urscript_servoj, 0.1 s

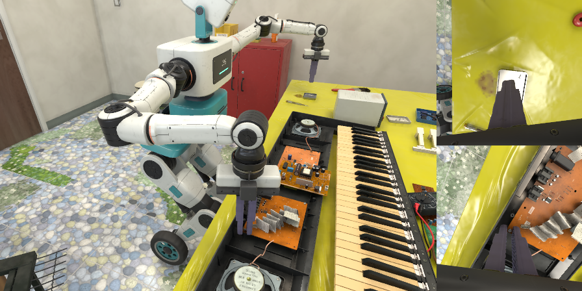R joints 61 83 -54 90 -93 97 -103, 402 -537 37, 0 0 -100, 95 32 1, 10. L joints -46 119 30 58 117 -85 90, 460 601 92, 0 0 -100, 97 26 0, 0. Torso joints 199. Base. Camera 506 -974 516, -32 81 -50, 93 36 0
servoj([1.0649, 1.4493, -0.9382, 1.5677, -1.6266, 1.6957, -1.8016]) # right
rq_move(235) # right
servoj([-0.8019, 2.0715, 0.5241, 1.0209, 2.0408, -1.4779, 1.5741]) # left
rq_move(255) # left
set_torso([0.199])
set_base([0.000, 0.000, 0.0000])

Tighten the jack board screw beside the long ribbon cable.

servoj([1.0607, 1.4406, -0.9309, 1.5598, -1.6306, 1.7010, -2.2475]) # right
set_base([0.000, 0.000, -0.0001])
